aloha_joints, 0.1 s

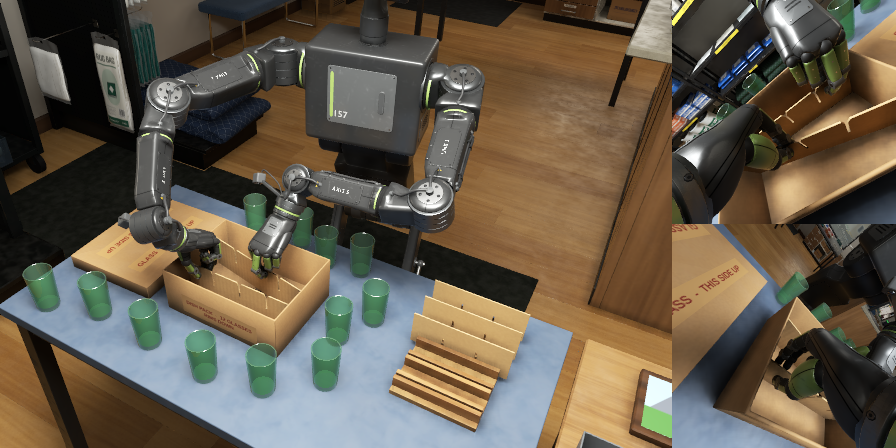R joints 89 32 -121 60 -48 92 26, 478 -249 80, -1 14 -99, -98 17 4, 16, tips 15 32 124, 24 62 126, 6 62 125, -10 40 66, -22 39 60. L joints 68 5 -96 101 27 -82 88, 435 -116 86, 2 -4 -100, -97 25 -4, 0, tips 15 -39 125, 23 -51 126, 6 -53 124, -10 -43 56, -22 -41 51. Torso joints 465. Base. Camera 1361 344 981, -77 -24 -60, -32 95 3
[1.193, 0.086, -1.671, 1.763, 0.478, -1.427, 1.533, 0.00, 0.015, -0.039, 0.125, 0.023, -0.051, 0.126, 0.006, -0.053, 0.124, -0.010, -0.043, 0.056, -0.022, -0.041, 0.051, 1.557, 0.556, -2.105, 1.055, -0.837, 1.611, 0.461, 0.16, 0.015, 0.032, 0.124, 0.024, 0.062, 0.126, 0.006, 0.062, 0.125, -0.010, 0.040, 0.066, -0.022, 0.039, 0.060, 0.465, 0.000, 0.000, 0.000]

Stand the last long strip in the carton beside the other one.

[1.170, 0.060, -1.664, 1.753, 0.456, -1.503, 1.605, 0.00, 0.018, -0.053, 0.120, 0.023, -0.049, 0.124, 0.006, -0.047, 0.122, -0.011, -0.042, 0.056, -0.021, -0.041, 0.051, 1.557, 0.556, -2.105, 1.054, -0.837, 1.611, 0.461, 0.17, 0.015, 0.032, 0.125, 0.024, 0.062, 0.126, 0.006, 0.062, 0.126, -0.010, 0.040, 0.065, -0.021, 0.039, 0.059, 0.465, 0.000, 0.000, 0.000]
